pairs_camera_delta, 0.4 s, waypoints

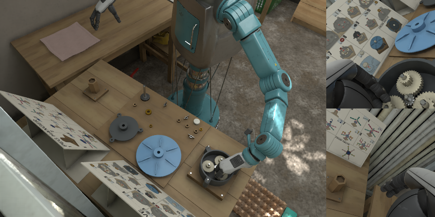R -266 -404 1104, -1 58 81, -88 38 -28, 96, tips 15 -12 123, 21 106 124, 4 106 125. L 233 251 912, -9 57 81, 92 -27 29, 11, tips 16 -31 124, 21 -58 126, 4 -56 125. Camera 973, 1 -58 -81

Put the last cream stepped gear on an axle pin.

R: position x=+0 y=+0 z=+0 rotation rx=+0.0 ry=+0.1 rz=+0.1 | L: position x=+0 y=+4 z=+6 rotation rx=-0.1 ry=+0.0 rz=+0.0 grip=-11 thumb thumb_x=+2 thumb_y=-11 thumb_z=-3 index index_x=-1 index_y=+9 index_z=-3 middle middle_x=+0 middle_y=+4 middle_z=-2
